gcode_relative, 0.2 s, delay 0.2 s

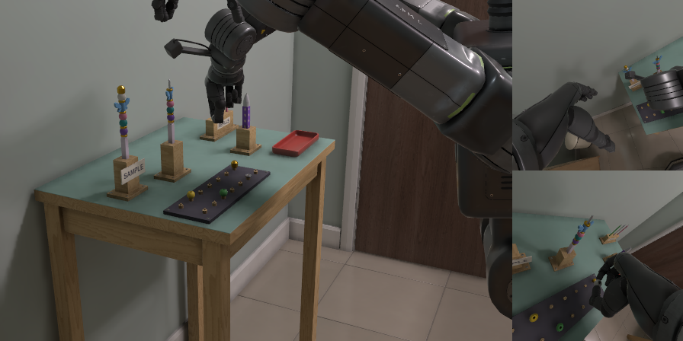R 554 -168 130, 0 0 -100, 42 -91 0, 4, tips 18 33 106, 19 59 108, 6 44 66, -9 41 60, -21 40 54. L 501 54 377, 0 0 -100, -100 0 0, 96, tips 15 12 123, 21 -106 124, 4 -106 125, -13 -107 122, -28 -104 102. Camera 155 1012 507, 24 -90 -36, -96 -26 1

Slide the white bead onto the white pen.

T1 G91 G1 X8.9 Y-3.0 Z20.2 A0.1 B0.2 C8.1 S1.0
